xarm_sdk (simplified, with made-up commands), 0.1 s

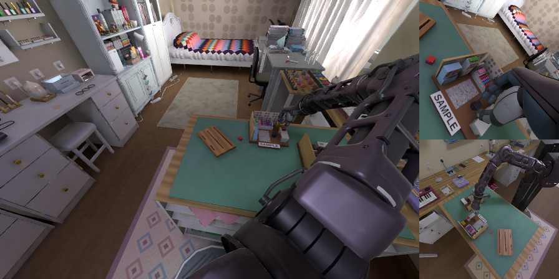R 298 -659 166, -3 1 -100, 90 -43 -3, 17, tips 12 24 105, 20 54 106, 6 54 105, -9 34 55, -18 33 50. Base. Head -38 46. Camera 102 -65 602, 55 -42 -72, -62 -79 -1
arm.set_servo_cartesian([297.5, -658.9, 165.6, -178.1, 0.0, 64.3])
arm.set_gripper_position(183)
arm.move_thumb(12.5, 24.2, 104.7)
arm.move_index(19.7, 54.2, 105.8)
arm.move_middle(5.6, 54.1, 105.4)
arm.move_ring(-8.7, 34.1, 55.1)
arm.move_little(-18.2, 32.7, 49.8)
base.move(0.0, 0.0, 0.0)
head.move(-38.1, 46.0)

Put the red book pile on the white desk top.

arm.set_servo_cartesian([296.4, -660.1, 165.3, -178.2, -0.2, 64.3])
arm.set_gripper_position(181)
arm.move_thumb(12.4, 23.6, 104.6)
arm.move_index(19.7, 54.0, 105.7)
arm.move_middle(5.6, 54.6, 105.4)
arm.move_ring(-8.8, 33.4, 55.3)
arm.move_little(-17.5, 32.6, 48.9)
base.move(-10.6, -13.3, 5.7)
